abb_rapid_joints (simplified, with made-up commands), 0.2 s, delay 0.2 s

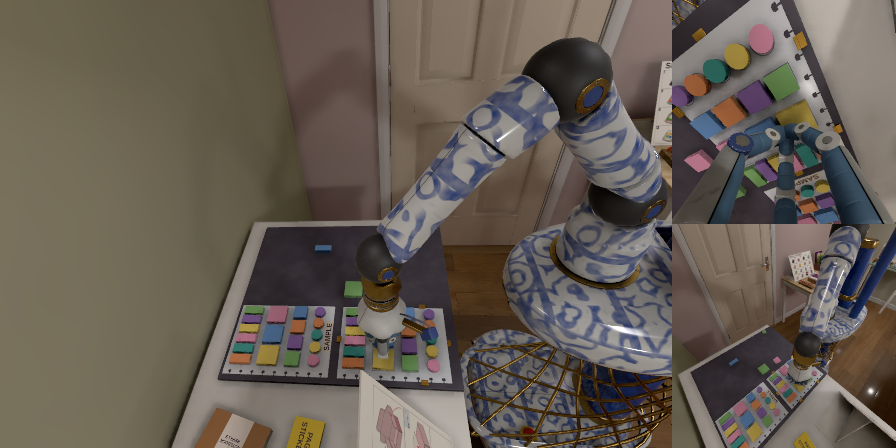R joints -25 35 -2 103 2 42 -9, 490 183 37, 0 0 -100, 86 51 0, 0, tips 0 -5 146, 7 3 146, -3 5 146. Torso joints 519. Base. Camera 473 565 715, 14 -72 -68, -99 -9 -11
MoveAbsJ [-24.9,35.1,-2.2,102.9,1.8,42.0,-8.9], v10, fine, tool0;
g_MoveTo 0.0;
Set_thumb [0.0,-4.6,146.1];
Set_index [7.2,3.0,146.2];
Set_middle [-3.2,5.2,146.3];
Set_torso [518.7];
Set_base [0.0,0.0,0.0];

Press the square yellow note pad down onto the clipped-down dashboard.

MoveAbsJ [-26.8,36.7,-2.0,101.2,1.8,42.0,-6.8], v40, fine, tool0;
g_MoveTo 24.2;
Set_thumb [0.0,14.5,134.1];
Set_index [-16.3,-9.0,128.7];
Set_middle [18.8,-10.8,127.8];
Set_base [0.0,0.2,0.0];
